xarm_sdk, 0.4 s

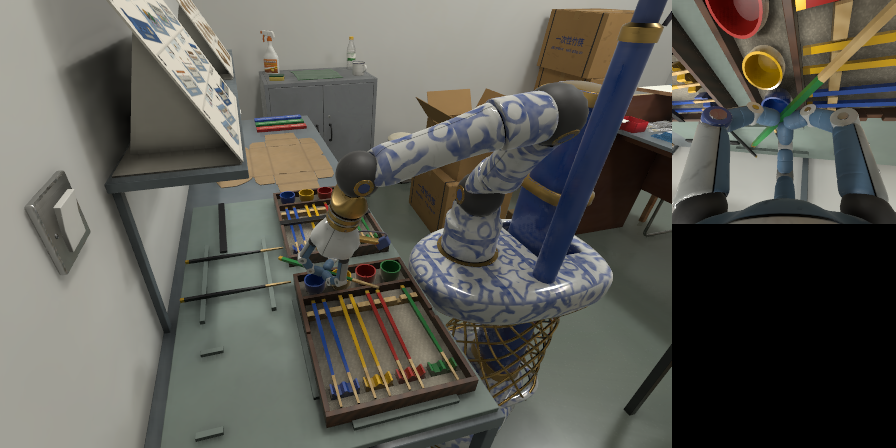R 491 133 81, 20 -22 -95, 67 74 -3, 3, tips 0 -14 132, 7 5 131, -5 5 131. Base. Camera 608 693 569, -21 -81 -54, -97 25 0
arm.set_servo_cartesian([491.1, 132.8, 80.7, -178.3, 17.4, 138.2])
arm.set_gripper_position(18)
arm.move_thumb(0.0, -13.6, 132.4)
arm.move_index(6.9, 4.7, 130.8)
arm.move_middle(-4.7, 4.7, 131.3)
base.move(0.0, 0.0, 0.0)

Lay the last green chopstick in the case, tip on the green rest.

arm.set_servo_cartesian([403.1, 213.8, 75.8, -177.1, 15.0, 108.7])
arm.set_gripper_position(0)
arm.move_thumb(0.0, -1.6, 123.4)
arm.move_index(-3.7, -2.2, 121.3)
arm.move_middle(1.3, -7.3, 124.3)
base.move(-0.1, 0.0, 0.0)
